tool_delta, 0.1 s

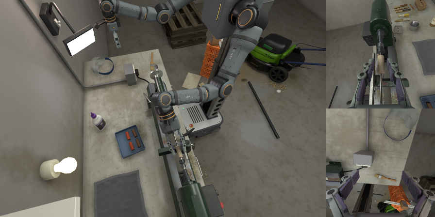R -307 674 907, 0 100 0, -31 0 95, 106. L 51 698 211, 30 67 -68, -95 19 -24, 35. Camera 954, -2 86 51, 100 2 0

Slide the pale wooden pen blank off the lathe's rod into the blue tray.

R500500500500500500500 L500501500500500500465
